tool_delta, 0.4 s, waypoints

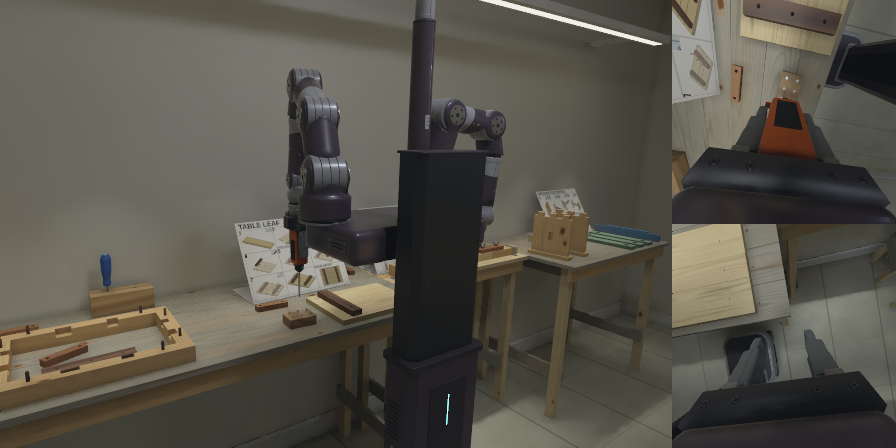R 403 445 1481, -24 90 36, 83 0 55, 55. L -108 363 1368, 1 100 1, 56 0 -83, 46. Base. Camera 1414, 0 20 98, 100 -2 0

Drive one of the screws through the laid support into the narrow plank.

R498503500500500500500 L503501498500500500490 B500500500
